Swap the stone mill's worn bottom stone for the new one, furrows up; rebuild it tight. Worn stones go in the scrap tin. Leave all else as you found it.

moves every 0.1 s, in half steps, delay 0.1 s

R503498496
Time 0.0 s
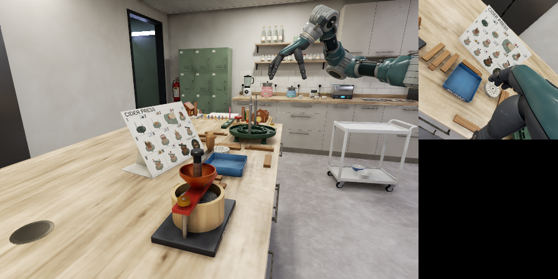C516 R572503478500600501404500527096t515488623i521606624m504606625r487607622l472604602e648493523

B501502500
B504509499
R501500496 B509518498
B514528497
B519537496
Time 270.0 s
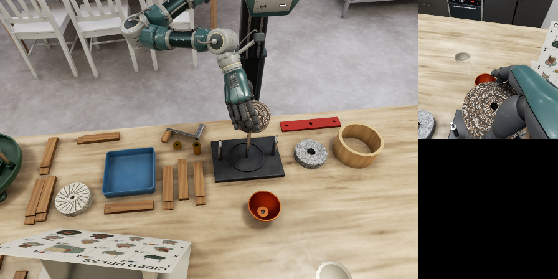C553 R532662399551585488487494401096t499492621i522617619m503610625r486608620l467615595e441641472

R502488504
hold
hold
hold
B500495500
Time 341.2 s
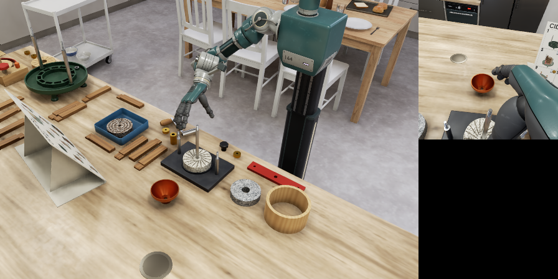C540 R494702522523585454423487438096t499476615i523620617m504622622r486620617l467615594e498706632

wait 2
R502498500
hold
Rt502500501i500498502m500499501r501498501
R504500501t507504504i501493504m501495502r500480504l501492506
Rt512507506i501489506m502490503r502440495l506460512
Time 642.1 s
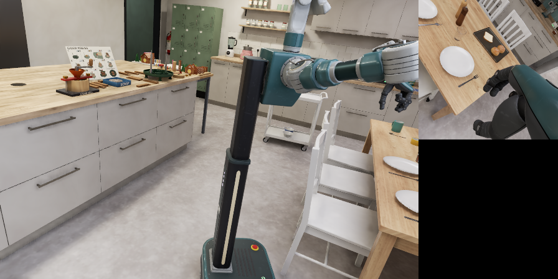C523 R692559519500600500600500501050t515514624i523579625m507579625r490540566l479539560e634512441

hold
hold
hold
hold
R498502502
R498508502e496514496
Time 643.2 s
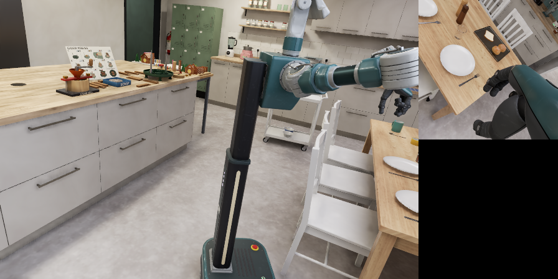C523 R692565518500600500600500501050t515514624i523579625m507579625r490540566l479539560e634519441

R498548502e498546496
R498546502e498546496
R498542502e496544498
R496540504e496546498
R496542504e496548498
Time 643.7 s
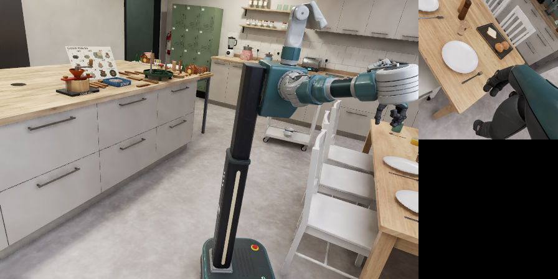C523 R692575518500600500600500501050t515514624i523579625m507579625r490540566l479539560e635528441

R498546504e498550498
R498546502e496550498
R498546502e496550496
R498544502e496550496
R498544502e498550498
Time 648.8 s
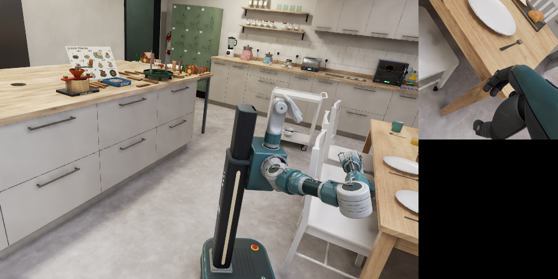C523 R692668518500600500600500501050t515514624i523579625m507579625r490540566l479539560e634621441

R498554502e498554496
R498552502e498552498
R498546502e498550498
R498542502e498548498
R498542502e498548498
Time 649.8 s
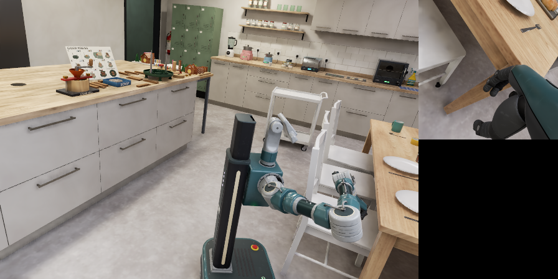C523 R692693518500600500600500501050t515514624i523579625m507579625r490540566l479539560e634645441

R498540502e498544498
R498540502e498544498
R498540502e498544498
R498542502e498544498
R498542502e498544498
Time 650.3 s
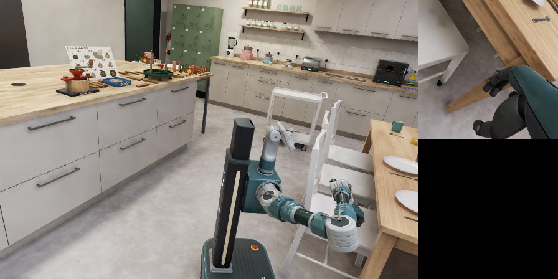C523 R692703518500600500600500501050t515514624i523579625m507579625r490540566l479539560e635656441

R500542500e498544498
R500538500e498542498
R498538502e498542498
R498538502e498542498
R498540502e498542498
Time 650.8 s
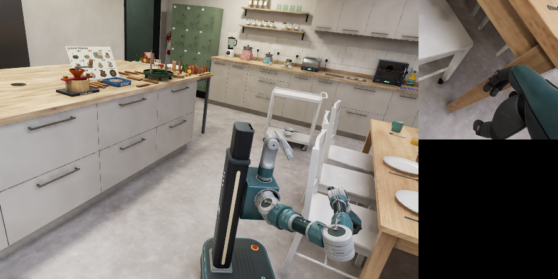C523 R692714518500600500600500501050t515514624i523579625m507579625r490540566l479539560e635666441

R500540500e498542498
R498538502e498542498
R498536502e498542498
R498540502e498542498
R500540500e498542498
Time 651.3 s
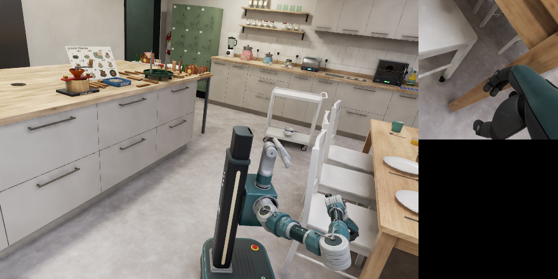C523 R692724518500600500600500501050t515514624i523579625m507579625r490540566l479539560e635676441

R500540500e498542498
R498536502e498540498
R498536502e498540500
R498540502e498544500
R500544500e498548498
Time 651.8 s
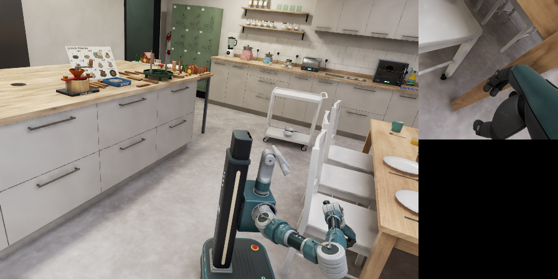C523 R692734518500600500600500501050t515514624i523579625m507579625r490540566l479539560e634686441

R500544500e498546498
R500542502e498544498
R498544502e498546498
R498542502e498546498
R498542500e498546498
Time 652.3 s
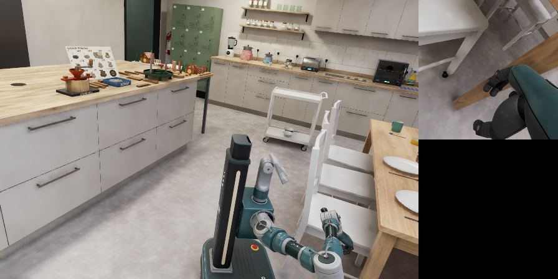C523 R692745518500600500600500501050t515514624i523579625m507579625r490540566l479539560e634698441

R500538502e498544498
R498534502e498544500
R498528502e496538500
R500520500e498528498
R500514500e498516498
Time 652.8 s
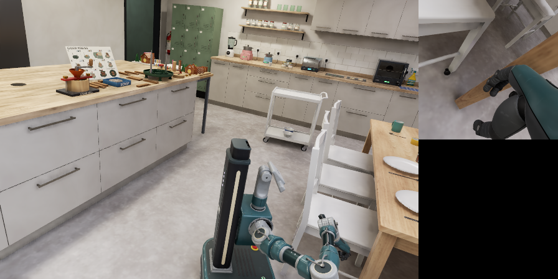C523 R692754519500600500600500501050t515514624i523579625m507579625r490540566l479539560e634708441

hold
hold
hold
R506516506504506498500t500502500i500499500
R514536511510512494500t500508500i500497500m500497500l500500499
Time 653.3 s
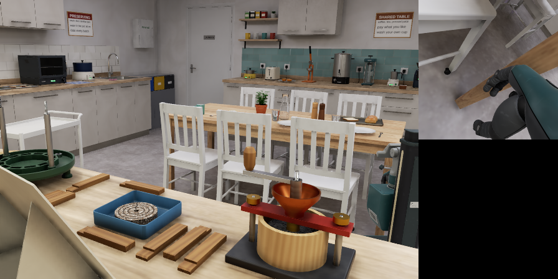C513 R795722838500600500503500600050t515514624i523579625m507579625r490540566l479539560e870676777

R486562524510518516500t500502500i500498500m500498500l500499500
R482576530514524520500t500507500i500497500m500497500
R478586534514528522500t500497500i501500500m499500500
R476586536516528522500i501500500m500501500
R478588536516528522500i500501500m500501500e484538544
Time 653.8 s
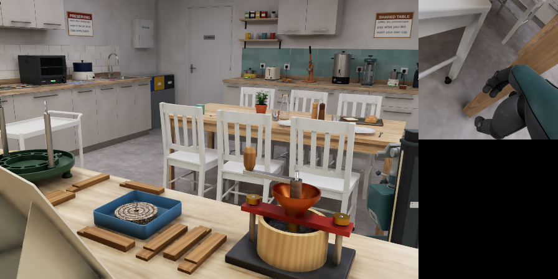C513 R790739846485598510522493597042t515519624i524577625m506577625r490540566l478539560e868684785

R478588534516528524500e478542546
R478588534516528524500e474552548
R478588536516528522500e472560550
R478588536516528522500e466564550
R478586536516530522500l500501500e464570548
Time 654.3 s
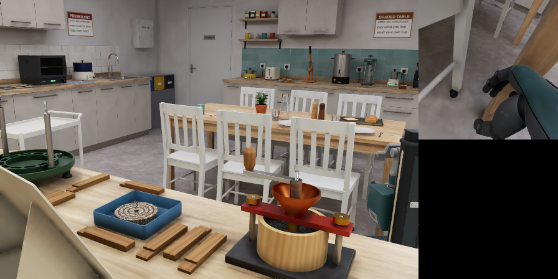C513 R785760855472592526544488589046t515516624i524577625m506577625r490540566l478538560e863694795

R476588536516530524500
R476588536516528524500e462596530
R476588536516528524500e464610516
R476588536514528522500e464622502
R476588536514528522500e460632488
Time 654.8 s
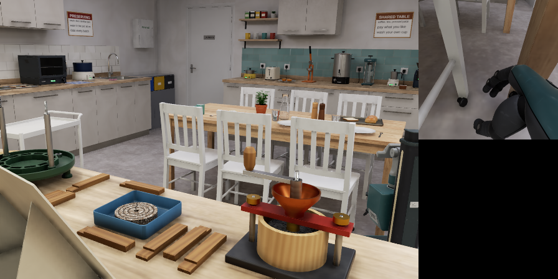C513 R778782865462581546567490574046t515516624i524577625m506577625r490540566l478539560e853715804

R476588538516528522500e454634476
R480586542516526522500e450626468
R486582546514522520500e446614464
R494574550510518514500e448594466
R500566552508514510500e448576472
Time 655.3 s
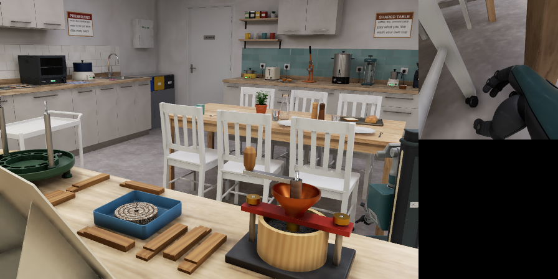C513 R773806877461566564584497554046t515516624i524577625m506577625r490540566l478539560e839751797

R506556554506510508500e452558476
R512548552504506506500e454548478
R514540552504504504500e458540482
R516534550e458534486
R514526544e462526490
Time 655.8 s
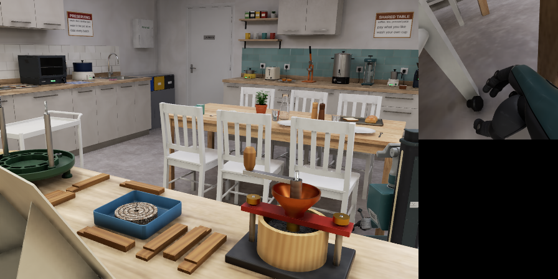C513 R775820889462561569588501548046t515516624i524577625m506577625r490540566l478539560e827764792

R512516534e468518494
R508508522e482510498
hold
hold
hold
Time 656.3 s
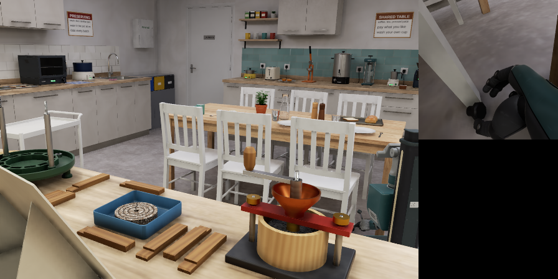C513 R777824895462562569587500548046t515516624i524577625m506577625r490540566l478539560e823766791

hold
hold
hold
R500498502
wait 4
Rt500497501i499504501m500496498
Rt500489501i497514501m499480488
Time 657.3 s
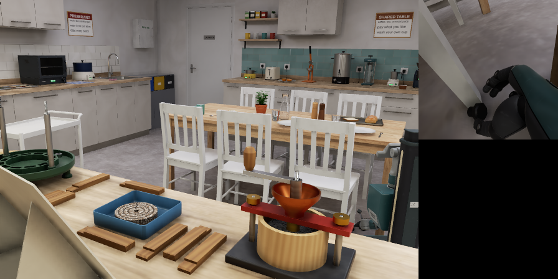C513 R777824895462561569588500548046t515516624i524577625m506577625r490540566l478539560e823766791

Rt500479500i495521500m499472472
Rt500476498i494519498m500472458
Ri494515497m501486464
Rt500490498m501495478
hold
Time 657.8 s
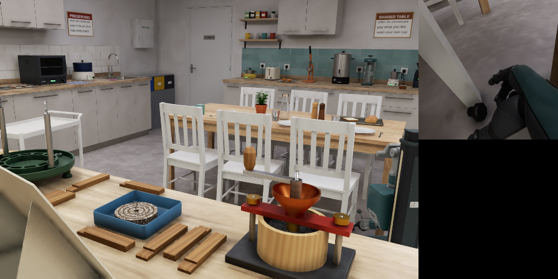C513 R777824895462561569588500548066t515491624i517601625m506544583r490540566l478539560e823766791

Rt500499500m500500497
hold
Rt500503501i500492502m500500499
R500502498t500508502i500487502
R500508498t500513501i500484501e492510492
R500512498t500512501i500488500e488514488
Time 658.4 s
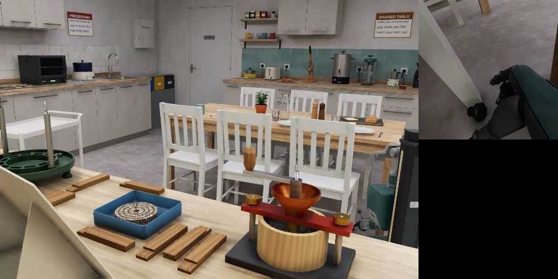C513 R777824895462561569588500548065t515491624i515598625m506544574r490540566l478539560e823766791

R502512498t500510500i500490500e486514488
R502510498t500510500i500489500e488512490
R500510498t500510500i500495500e488510490
Rt500510500i500496500e492508494
Rt500499500i500497500
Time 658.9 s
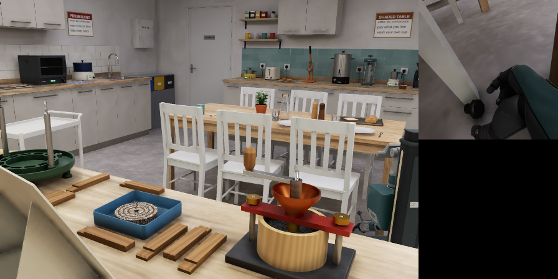C513 R777828895462562569587500548037t515510625i515580626m506544574r490540566l478539560e820769788

Rt501506500i501488499m500500498r500501499l501500499
Rt500501500i500498500m500500501r500501500l501500500
Rm500500501r500500501
R500500502t500501499i500502500m500500501r500500501
R498504508t500502500i500502500
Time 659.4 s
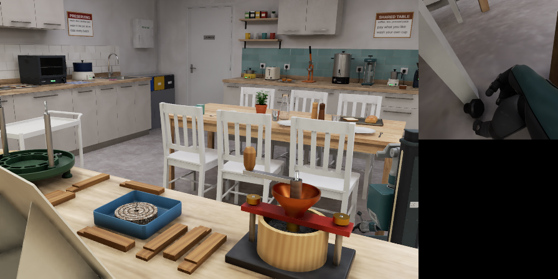C513 R777828895462562569587500548030t515514625i515575625m506544574r490540566l479539559e820770788

R492508514t500502500e474504504
R490512516e464506504
R488516516e462506506
R492514516
R492512516500502500500
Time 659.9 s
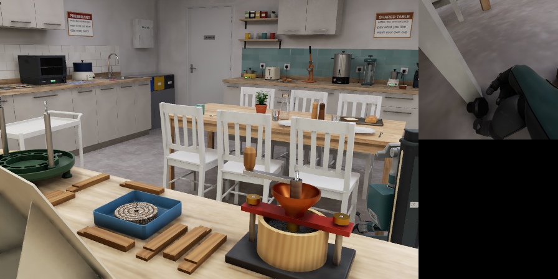C513 R776830898462562569587500549029t515516625i515577625m506544574r490540566l479539560e814770789

R494506510
hold
R500498500
hold
hold
hold
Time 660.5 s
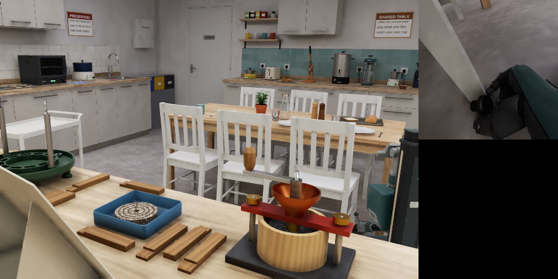C513 R775832900462562569588501548029t515516625i515577625m506544574r490540566l479539560e810770790

Rt500506500i500494500
Rt500512500i500489500
Rt500512500i500488500
Rt500504499i500496499
Rt501513496i502487496m500500498r500500498l500500498
Rt502524492i504477492m500500497r500500497
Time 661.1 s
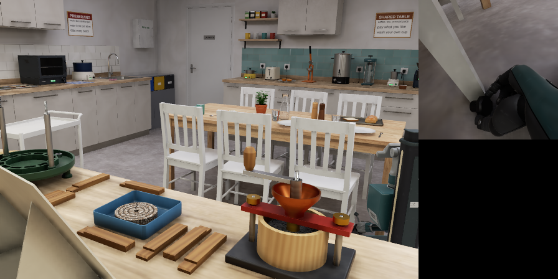C513 R775832900462562569588501548020t515522625i515571626m506543574r490540566l479539560e810770790

Rt502528491i503474491m500500497l500500497
Rt502528491i503473491m500500497r500500497
Rm500500497r500500497l501500498
Rm500500497l501501498
Rm500500497r500500497l501501498
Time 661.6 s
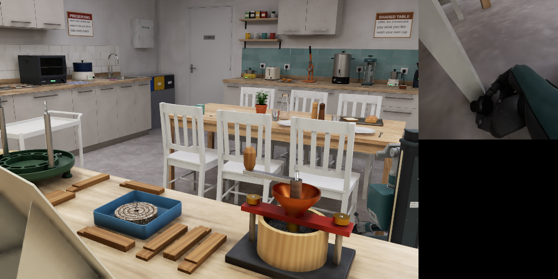C513 R775832900462562569588501548018t515524624i515570625m506544569r490540561l479540556e810770790

hold
Rm500500497r500501497l500500498
R502494496
R506488486t503527491m500500497r500501498l500500498
R508482476500500498500
R506476466496498496500
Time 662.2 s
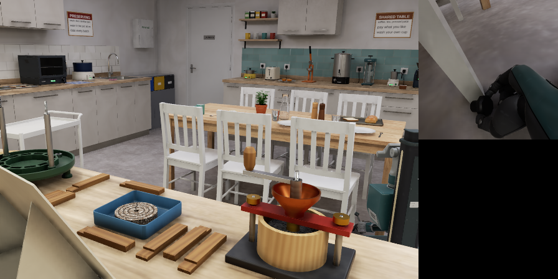C513 R775831898462562569588501548018t515524624i515570625m506544564r490541558l479540552e812770789

R502468454490494494500m500501499r499501499l500501499
R498460444484490490500
R496462438480486484500e560490482
R498470440476482480500i504472490r500501499l500501499e554484492
R504482444476480476500e548482496
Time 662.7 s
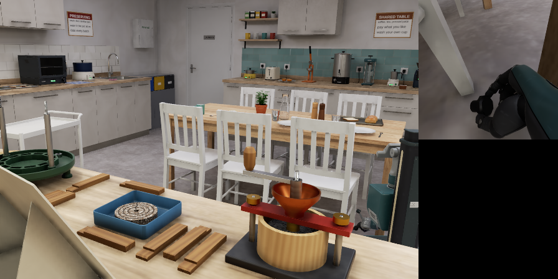C513 R776823885464572559584499554018t515524624i515570625m506545563r490542557l478541551e824771783

R508490452476480474500e538482500
R510496458478480474500e532482502
R512498464480478474500e528482504
R512500466482478474500e524482504
R512502466482480474500e522482506
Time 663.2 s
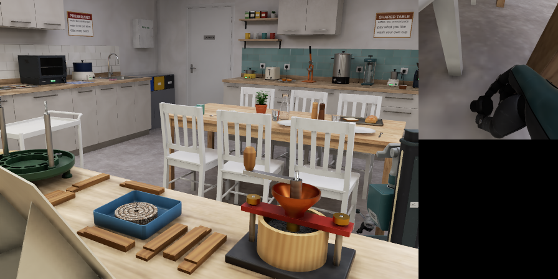C513 R779822872475590536571492570018t515524624i515570625m506545563r490543556l478542551e835765783

R512502466480480474500
R512502466480480474500
R512502466482480474500
R512504466482480476500
R512504466482480476500
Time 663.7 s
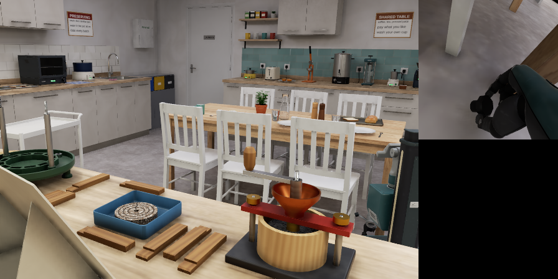C513 R782823864490598519557490582018t515524624i515570625m506545563r490543556l478542551e839762785

R512502466480480474500
R510504464480480474500
R512504466482480474500
R512504466482480474500
R512502466480480474500
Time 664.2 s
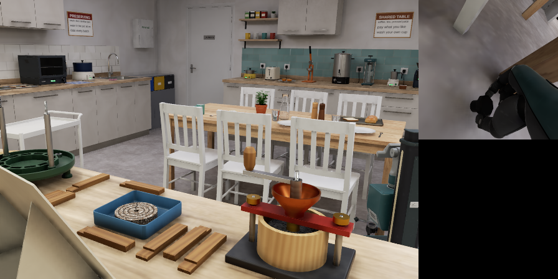C513 R786824854510599503540493592018t515524624i515570625m506545563r490543556l478542551e841760786

R510504466482482476500e502488512
R510504470484482478500
R506502478488488484500
R504502488494494492500
R500500496498498498500
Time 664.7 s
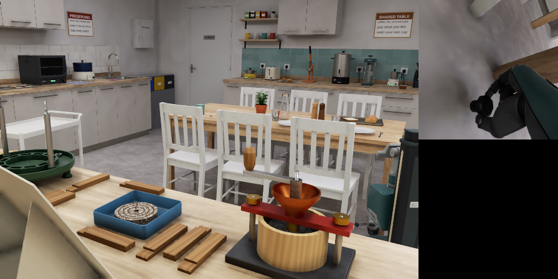C513 R789825847528596492526500597018t515524624i515570625m506545563r490543556l478542551e841757788

hold
hold
R500508500
R500518500
R500522500
R500516500
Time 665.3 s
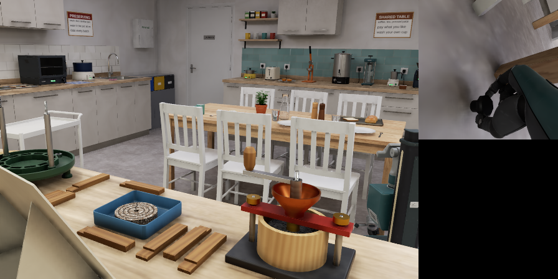C513 R789827847529595492525500597018t515524624i515570625m506545563r490543556l478542551e841758788

R498512500
R498510500
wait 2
Rt502521494i503479494
R500502500t501507499i501493499
Rt500499500i500501500
Rt500499500i500501500
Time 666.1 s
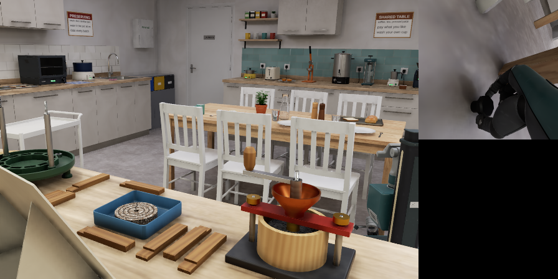C513 R789830847529595492525500597019t514523624i515570625m506545563r490543556l478542551e840759788

Rt500499500i500502500
R500500498t500498500i500502500
Rt500494500i500505500m500500502r500499502l500499501
Rt501492500i501508500m500499506r500497503
Rt501494500i501506500m500500506r500498506l501498505
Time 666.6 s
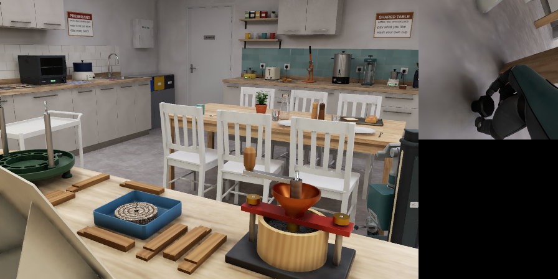C513 R789830847529595492525500597026t514518624i515575625m506545564r490542557l478542551e840759788

Ri500502500m500500506r500499504l501499503
R500496500m500500506r500500503l501498506
R502482500502500504500r500500502
R502468500504500510500r500500502l500499504
R504464498506500522500r500500502
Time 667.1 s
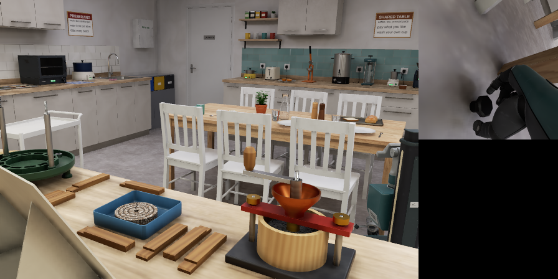C513 R789828847527596493525500597032t515514624i515579625m506544574r490540563l479539558e841759787

R506470498508500532500r500500502
R510474498510500536500r500500502e556474468
R508478498508502532500r500500502
R504486498506500520500
R500494498502500508500
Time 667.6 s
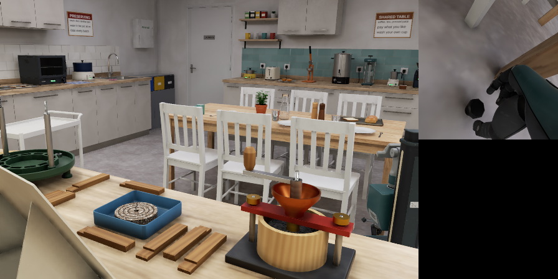C513 R790821847501600499526500597032t515514624i515579625m506544574r490540566l478539559e852753781

hold
R500500500
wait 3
R500500500
hold
hold
Ri500502500m500500501
R500500498t500494501i502508501m499501512
Rt500485501i505514501m498511533
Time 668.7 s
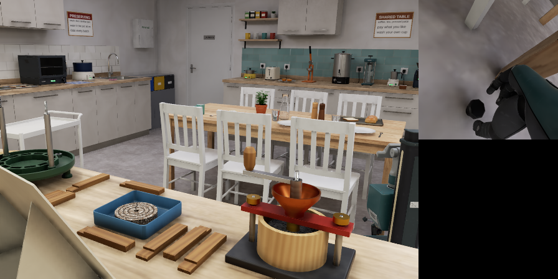C513 R790821847500600500525500597033t515514624i515579625m506544574r490540566l478539559e854753780

Rt500478499i506521499m499541547
Rt500480498i506519498m501554538
Ri505512498m502550518
Ri503505499m502528503
Rm500512499
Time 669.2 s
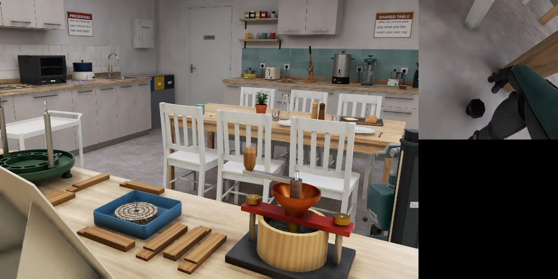C513 R790821846500600500525500597095t515489623i523605624m506594626r490540566l478539559e854753780

Rm500504499
R500506500t500505501i500490501m500494499
R500518500t500511501i500484501m500488500
R500528500t500513501i500486501m500487500
R500530500t500513500i500488500m500487500
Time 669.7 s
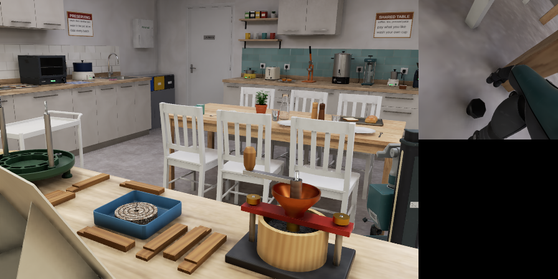C513 R790823846500600500526500597090t515493624i524596625m506599625r490540566l478539559e853754780

R500526500t500512500i500488500m500488500
R500522500t500513500m500488500
R500516500t500513500i500495500m500494500r500500499
Rt500501500m500499500r500501500
Rt500499500i500499500m500499500r500500501
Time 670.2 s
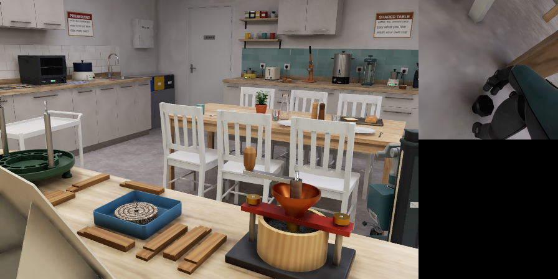C513 R790829846500600500525500597053t515513624i524580625m506581625r490540566l478539559e851756779

Rt501515498i499491499m500491499r500500499l501500499
Rt500502500i500499500m500498500r500499500l501500500
Rt500505500i500496500m500495500
Rt499501501i501493501m500493501r500500501l500500501
Rt500509500i500490500m500489500
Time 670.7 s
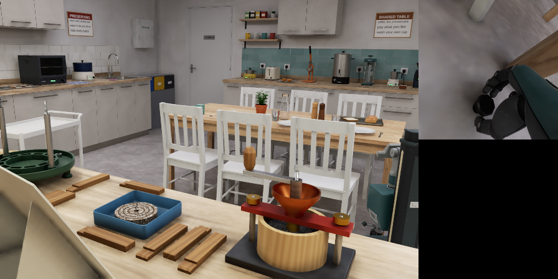C513 R790830846500600500525500597043t515519624i523576625m506577625r490540566l479539559e851756779

Rt500507499i500497499m500497499r500501499l500500499
Rt501516496i499494498m500495498r500500497l500500498
Rt502525493i498489497m500491497l501500497
Rt502524493i498487497m500489496r500500497
Ri498486497m500488496r500500497l501501497
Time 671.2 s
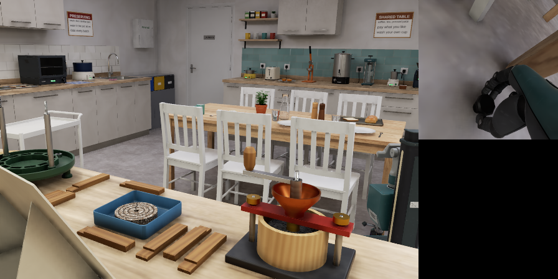C513 R790830846500600500525500597031t515525624i524571625m506571625r490540564l479539558e851756779

Rt502523493r500500497
Rr500500497l500500498
Rr500500497l500500498
R500492500
R500480500r500501497l500501498
